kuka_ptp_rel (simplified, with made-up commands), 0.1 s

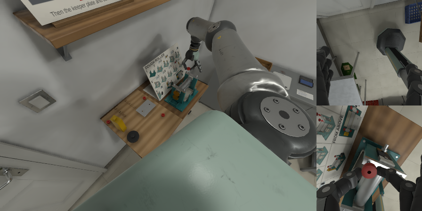R joints 94 46 -138 30 -65 40 -143, 561 -655 198, 0 0 -100, -70 -71 0, 20, tips 0 -20 145, 23 90 139, 0 18 146, -23 90 139. L joints 21 146 -8 115 -83 57 -166, 294 468 577, 0 -2 -100, 0 -100 2, 126, tips 0 76 145, 23 -74 147, 0 -74 147, -23 -74 147. Torso joints 933. Base. Head -36 56. Camera 112 -42 767, 45 -32 -83, -59 -81 0

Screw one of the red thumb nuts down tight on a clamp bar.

R: GRIP(4.9)
